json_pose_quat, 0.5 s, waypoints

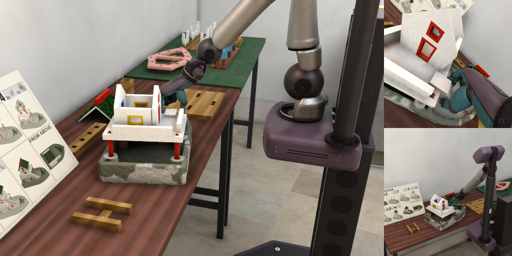R 444 91 113, 0 0 -100, 98 22 0, 30, tips 16 24 124, 24 68 125, 6 68 125, -10 43 56, -22 42 51. Camera 50 1208 635, 25 -87 -43, -96 -29 1
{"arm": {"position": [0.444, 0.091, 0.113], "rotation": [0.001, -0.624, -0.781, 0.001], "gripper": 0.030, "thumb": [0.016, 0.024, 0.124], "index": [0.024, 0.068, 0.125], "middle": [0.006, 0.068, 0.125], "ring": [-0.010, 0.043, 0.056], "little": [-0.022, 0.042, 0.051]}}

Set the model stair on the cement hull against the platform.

{"arm": {"position": [0.444, 0.091, 0.114], "rotation": [0.002, -0.622, -0.783, -0.002], "gripper": 0.051, "thumb": [0.015, 0.014, 0.124], "index": [0.024, 0.079, 0.125], "middle": [0.007, 0.080, 0.125], "ring": [-0.010, 0.041, 0.062], "little": [-0.022, 0.040, 0.056]}}
